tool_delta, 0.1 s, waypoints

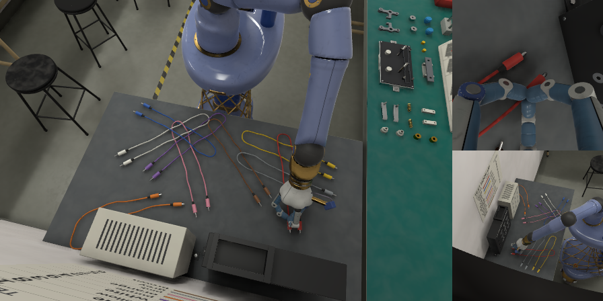R 206 782 111, -3 85 -53, -88 -27 -38, 1, tips 0 -9 133, 6 3 130, -8 6 133. Base. Camera 809, 2 92 39, 100 -2 0

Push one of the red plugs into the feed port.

R504506491500501500499t500510493i492495493m513491489 B500500500
